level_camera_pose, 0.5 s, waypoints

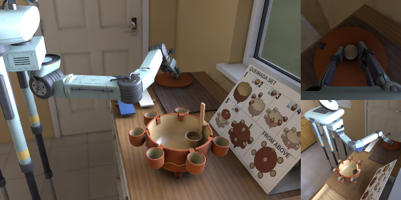R 141 564 1409, 40 70 59, 83 -1 -56, 35. Base. Camera 629, 0 47 88, 100 -1 0
R535641602540570559583499444035 B500500500

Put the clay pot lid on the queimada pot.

R533630599542570557581500441024
